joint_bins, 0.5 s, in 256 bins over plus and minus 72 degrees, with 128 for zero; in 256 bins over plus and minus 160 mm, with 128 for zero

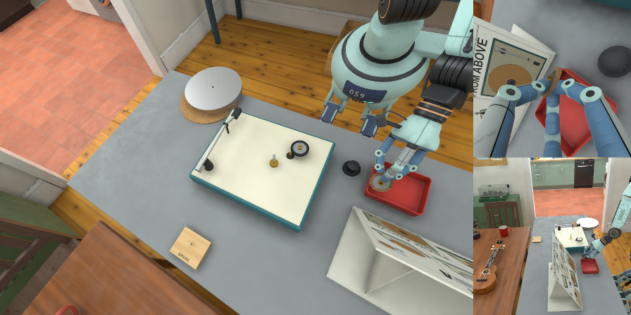R joints -26 9 137 57 -30 146, 437 121 82, 69 -7 -72, -71 6 -70, 0, tips 0 -10 147, 6 4 146, -5 4 145. Torso joints 155. Base. Camera 767 -16 625, -34 -35 -87, -51 85 -15

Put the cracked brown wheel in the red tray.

120 140 129 115 120 145 0 128 128 128 128 128 128 128 128 128 128 128 128 128
